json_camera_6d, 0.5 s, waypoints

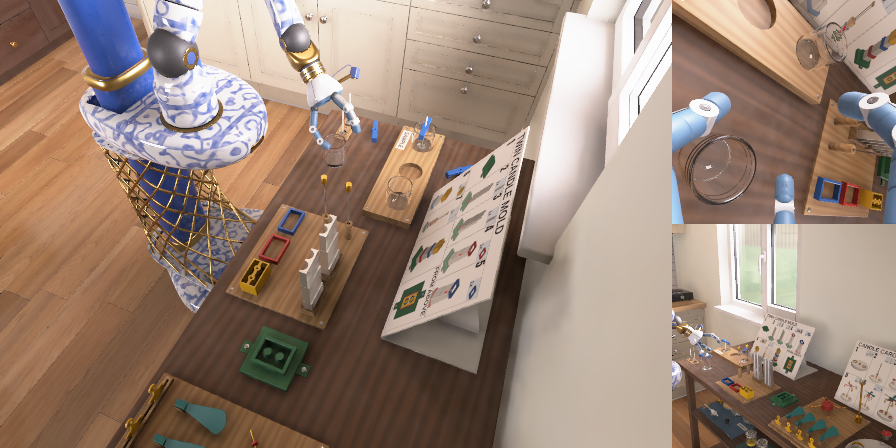R 24 -225 1118, 49 86 17, -45 41 -79, 92, tips 0 -54 147, 47 27 147, -47 27 147. Base. Camera 849, 0 -63 -78
{"arm": {"position": [0.024, -0.225, 1.118], "rotation": [0.750, -0.309, -0.585, -0.450, 0.411, -0.793], "gripper": 0.092, "thumb": [0.000, -0.054, 0.147], "index": [0.047, 0.027, 0.147], "middle": [-0.047, 0.027, 0.147]}, "base": [0.000, 0.000, 0.000]}

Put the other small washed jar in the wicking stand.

{"arm": {"position": [-0.001, -0.243, 1.135], "rotation": [0.764, -0.311, -0.565, -0.417, 0.432, -0.800], "gripper": 0.092, "thumb": [0.000, -0.054, 0.146], "index": [0.047, 0.027, 0.147], "middle": [-0.047, 0.028, 0.147]}, "base": [0.000, 0.000, 0.000]}
